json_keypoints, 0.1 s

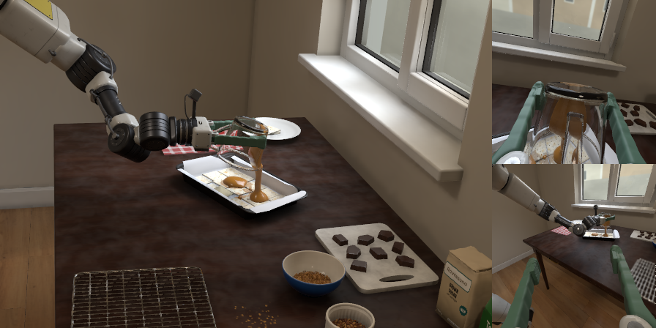R 422 -83 292, 7 98 -17, 99 -5 11, 124. L 743 593 187, 74 67 -3, 67 -74 0, 105. Camera 1495 -806 794, -44 80 -40, 86 51 6
{"right": {"points": [413.1, -200.5, 312.5, 350.2, -78.8, 283.8, 493.1, -86.4, 300.2]}, "left": {"points": [654.3, 512.0, 190.4, 785.1, 546.3, 186.5, 701.2, 638.9, 186.8]}}

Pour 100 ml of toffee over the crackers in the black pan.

{"right": {"points": [412.5, -200.9, 312.6, 349.7, -79.1, 284.0, 492.6, -86.7, 300.4]}, "left": {"points": [653.1, 511.4, 195.7, 780.8, 549.0, 191.5, 703.0, 634.9, 191.7]}}
